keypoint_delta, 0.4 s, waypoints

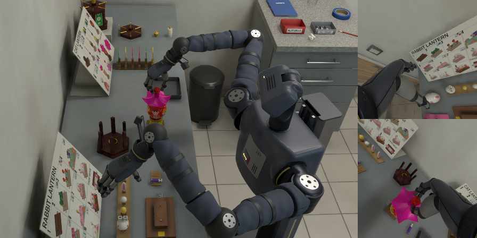R -24 1201 1478, 0 100 0, -94 0 -33, 29, tips 16 25 124, 24 69 125, 6 69 125, -10 40 65, -21 39 60. L -119 1087 866, 0 100 0, 94 0 35, 96, tips 15 12 123, 21 -106 124, 4 -106 125, -13 -107 122, -28 -104 102. Base. Camera 1429, 4 68 73, 100 -6 0

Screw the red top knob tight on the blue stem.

R501500501472501522525500475t500500500m500500500r500500501l500501499 L500500500
